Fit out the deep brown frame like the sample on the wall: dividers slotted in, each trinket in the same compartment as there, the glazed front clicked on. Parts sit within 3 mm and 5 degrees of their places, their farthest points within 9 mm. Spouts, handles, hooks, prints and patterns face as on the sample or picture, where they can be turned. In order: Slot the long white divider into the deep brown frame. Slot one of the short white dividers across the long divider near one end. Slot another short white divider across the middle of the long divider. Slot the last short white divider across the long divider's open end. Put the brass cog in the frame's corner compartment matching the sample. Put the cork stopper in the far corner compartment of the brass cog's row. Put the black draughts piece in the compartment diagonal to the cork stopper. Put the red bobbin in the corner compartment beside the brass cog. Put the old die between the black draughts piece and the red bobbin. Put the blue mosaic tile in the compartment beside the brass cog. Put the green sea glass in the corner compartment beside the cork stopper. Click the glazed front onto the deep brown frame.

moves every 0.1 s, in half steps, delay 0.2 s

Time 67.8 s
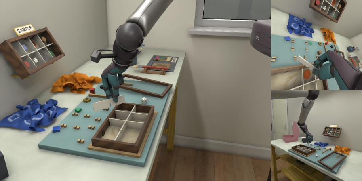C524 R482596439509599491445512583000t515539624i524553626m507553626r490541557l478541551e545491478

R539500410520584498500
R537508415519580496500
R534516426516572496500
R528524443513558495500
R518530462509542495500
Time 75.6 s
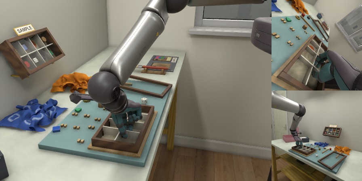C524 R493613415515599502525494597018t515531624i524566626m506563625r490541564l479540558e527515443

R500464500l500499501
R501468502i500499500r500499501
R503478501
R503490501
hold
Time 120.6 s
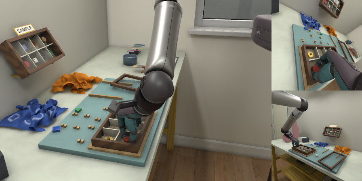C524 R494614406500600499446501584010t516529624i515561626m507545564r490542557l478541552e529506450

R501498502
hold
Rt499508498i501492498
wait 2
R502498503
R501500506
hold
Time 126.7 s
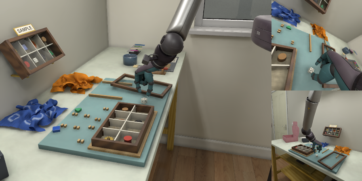C524 R508608478500600500428500570017t515525625i515569626m506543574r490540566l478540559e568484496

R503532498501498502500
R503540498
R503536498
R503522498
hold
hold
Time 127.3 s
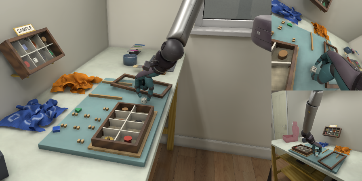C524 R509613478500600500427500569017t515525625i515569626m506543574r490540566l478540559e566490497

hold
Rt500506500i500494500
hold
Rt500505500i500493500
Rt500505500i500493500
Rt500505500i501493500
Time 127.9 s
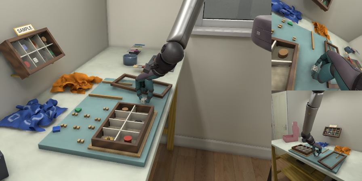C524 R509615478500600500428500569010t515529625i515565626m506543574r490540566l478540559e566491497

Rt501504499i501495498
Rt501508497i502492496m500500497r500500497l501500498
Ri501492497
Rt501510498i501490498m500500497r500500497l501500497
R502492499m500500497r500500497
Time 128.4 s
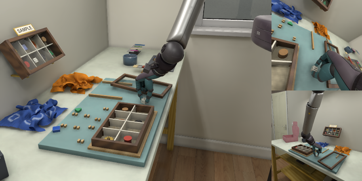C524 R509615478500600500428500569007t515531625i516561626m506544573r490540565l479540559e566491497

R502482499m500500497r500500497l500500498
R502468499e510474501
R502454495500498500500m500500497r500501497l500500498
R496442468500490500500
R489436435500482500500
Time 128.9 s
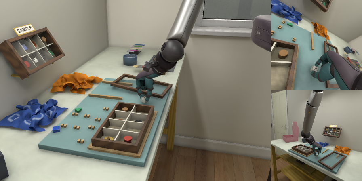C524 R509612478500600500428500569006t515531625i515561626m506544568r490540561l479540555e567489497

R482444398500474500500m500501498r499501499l500501499e471460468
R477458377500470500500e455478461
R475476365500468500500e444496458
R473486362500468500500e437506453
R474496359500468500500e432518448
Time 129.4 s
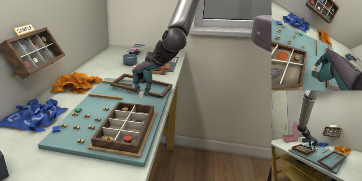C524 R506601463500600500419500558007t515531625i515561626m507545565r490541558l478541553e563479492

R476502362500468500500e432524444
R477512373500468500500e437530444
R480522390498472501500e443536447
R486534418498478501500e455540461
R492542445498486501500e468544475
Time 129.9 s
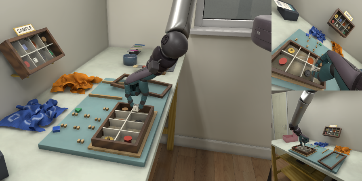C524 R500600432500600500407500536007t515531625i515561626m507545565r490542558l478541553e548483480

R497544474e480548484
R499540489e488538495
R502532499e493534495
R502524499e496522500
R503514501e498514501
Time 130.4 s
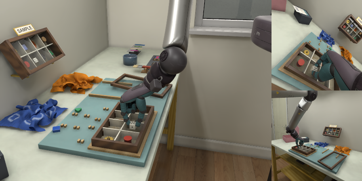C524 R498609420500600500404500526007t515531625i515561626m507545565r490542558l478541553e541492474

hold
hold
hold
hold
R501500502500498500500
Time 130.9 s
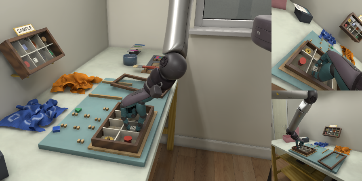C524 R498612420500600500404500526007t515531625i515561626m507545565r490542558l478541553e541495474

R499500503
hold
hold
R501498502
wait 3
Rt500507498i501493498r500501499
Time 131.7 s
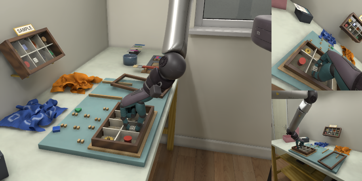C524 R497612421500600500403500525007t515531625i515561626m507545565r490542558l478541553e541495474

Rt500502499i500498499r500500499
Rt500499500i500501500r500499500
Rt500497500i499503500r500500501
Rt500495500i499505500
Rm500500502r500500502l500500502
Rt500500499i500502499m500499507
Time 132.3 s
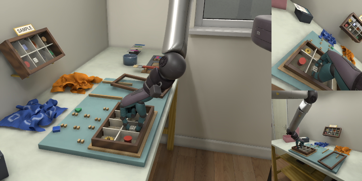C524 R497612421500600500403500525011t515528625i515563626m507545565r490541558l478541553e541495474

Rt500502499r500500502l501497503
Rm500501504r500500502l501498503
Rt500501500m500500502r500500502l501499503
Rm499500502r500500502
Rr500500502l500500502
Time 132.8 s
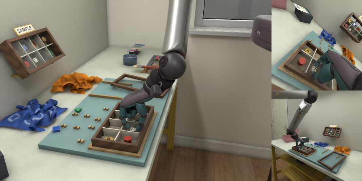C524 R497612421500600500403500525011t515528624i515565625m507544572r490541562l479539557e541495474

Rm500500502r500500502
Rr500500502
hold
Rr500499501
Rr500499501
hold
Rr500500501
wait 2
R501494502
R501486502
R503472501
R497458499500498500500i500500501
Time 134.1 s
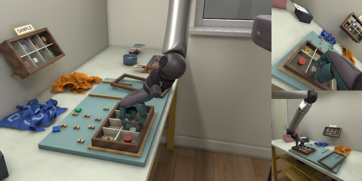C524 R497612421500600500403500525011t515529624i515565625m507544574r490540566l478539559e541495474

R470444503500492500500i500499500e509446495
R431436508500484500500e509436491
R395444513500476500500e502440478
R371458515500472500500e489454465
R360476516500470500500e475476452
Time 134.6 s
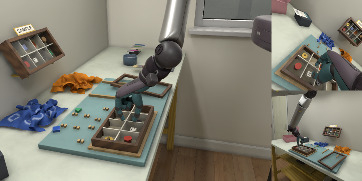C524 R492603422500600500402500521011t515529624i515565625m507544574r490540566l478539559e542486473

R360484516500470500500e467488441
R386492513500476500500
R414496509501482502500
R435500507499486503500
R443502509501488502500e474504441
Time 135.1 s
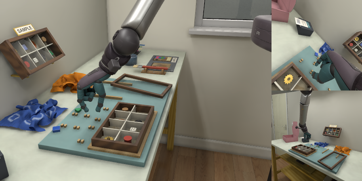C524 R463598425501600500400501500011t515529624i515565625m507544574r490540566l478539559e538479462

R443502509500488500500e474512446
R441504505501488502500e484532479
R440508504499488503500
R444512506498488501500
R445512512500488500500
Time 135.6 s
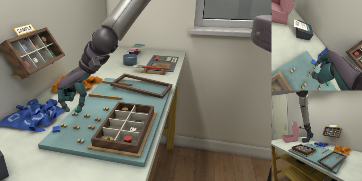C524 R449598426500600500401500490011t515529624i515565625m507544574r490540566l478539559e532481451

R449522510500486500500
R451536507501486502500
R464542506501490502500
R482536505501494502500
R497520502
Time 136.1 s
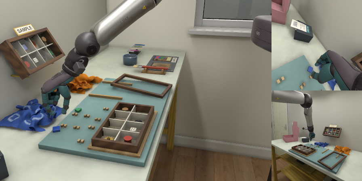C524 R436603427501600500402500480011t515529624i515565625m507544574r490540566l478539559e533503461

R502508499
hold
hold
hold
hold
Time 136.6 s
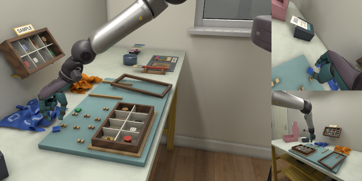C524 R433608428500600500403500478011t515529624i515565625m507544574r490540566l478539559e533511460

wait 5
R503514498500498500500t500502500i500498500e503528501
R505530497t501509498i501491498m500500499r500500499e517574514
R504534500t500504500i500496500m499500500r500499500e526592518
R503522505t501509498i501491498m500500499r500500499e524580514
R503508505t502520493i504481492m500500497r500500497l501501498e516546507
Rt500502499i500497499m500499500r500501500l500501500
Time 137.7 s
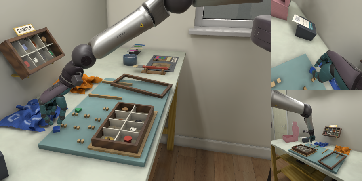C524 R434612427500600500403500476002t515534623i516559624m506544574r490540566l478539559e535520462

Rt499492503i498509503m500500502r500500501l500500501
R502498499i498509503m500500502r500500502
Ri499505502
hold
R502504499i499500500e498508497
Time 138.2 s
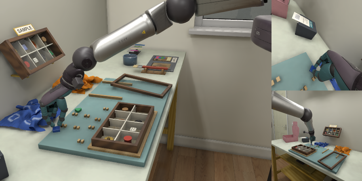C524 R434613428500600500403500477002t515535624i516559625m506544574r490540566l478539559e537526463

R502510499e498514497
R502512499e498516497
hold
hold
Ri500501500
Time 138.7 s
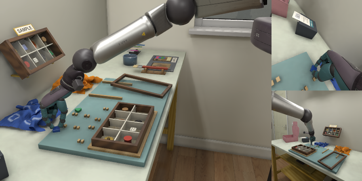C524 R434615428500600500403500477004t515533625i516560626m506544574r490540566l478539559e537527463

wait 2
Rt500505500i500497500
Rt500506499i500496500
Rt500507499i501495500
Rt500505500i500498500
Rt500504499i500496499
Rt500507497i501492497m500500497r500500497l501501498
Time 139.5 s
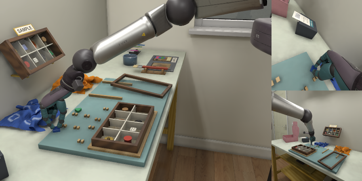C524 R433615428500600500403500477000t515536625i516558626m506544574r490540566l478539559e537527463

Rt501507497
R503496501m500500497r500500497l501500497
R504486500m500500497r500500497l500500498
R503472501
R504456500m500500497r500500497l500500498
R528444496500508500500
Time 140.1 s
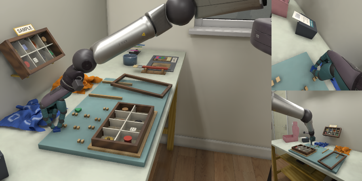C524 R434614428500600500403500477000t515536625i516557626m506544570r490540562l479539556e537527463

R561436494500520500500m500500497r500501497l500501498
R599444493500532500500e535416572
R626458492500538500500m500500497l500501498e545438573
R641476490499542498500r499501499e553472571
R646486487500544500500e548488558
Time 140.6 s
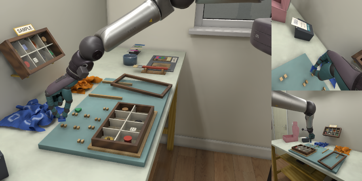C524 R442603427500600500401500486000t515536625i516557626m506544566r490541558l478540553e540513472

R641500486500542500500e545510548
R628512488500538500500e535520533
R603526491500532500500e521530518
R571540492499524498500e510536506
R540544494499514498500e503538498
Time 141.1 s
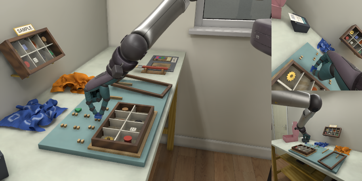C524 R473601425499600500402499518000t515536625i516557626m507544565r490542558l478541552e551511486

R519544496e498534492
R506538499e498528492
R503532501e499524494
R503520501
R503510501
